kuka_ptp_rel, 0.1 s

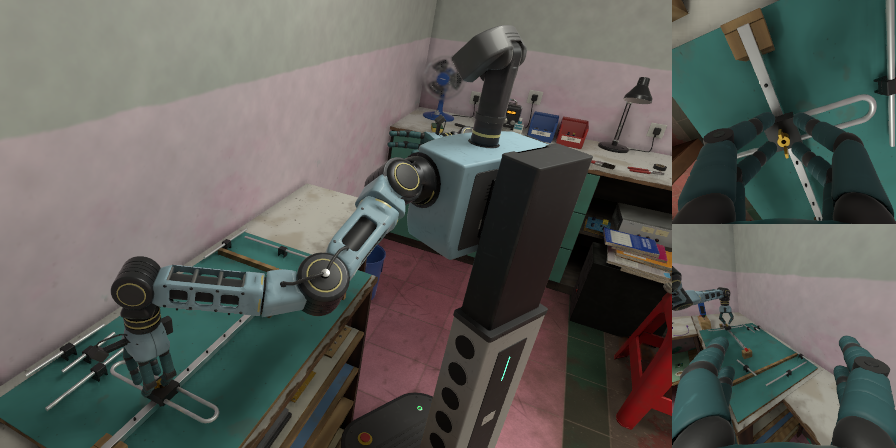R joints 4 50 -2 133 118 -51 34, 385 -78 368, 19 98 -7, 98 -18 12, 112, tips 19 -66 131, 19 66 131, -19 66 131, -19 -66 131. L joints -45 52 72 65 -122 95 -50, 100 745 110, 0 0 -100, 98 18 0, 18, tips 19 17 131, 19 -17 131, -19 -16 131, -19 16 131. Torso joints 702. Base. Camera -584 862 804, 71 -53 -47, -56 -83 9

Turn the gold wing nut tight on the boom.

R: PTP_REL {A1 -0.16, A2 -0.07, A3 -0.03, A4 -0.03, A5 -0.04, A6 -0.01, A7 -0.19}
L: PTP_REL {A1 1.09, A2 -1.26, A3 1.00, A4 1.53, A5 -1.84, A6 1.20, A7 12.43}
L: GRIP(17.7)
SET_torso({t1 1.1})
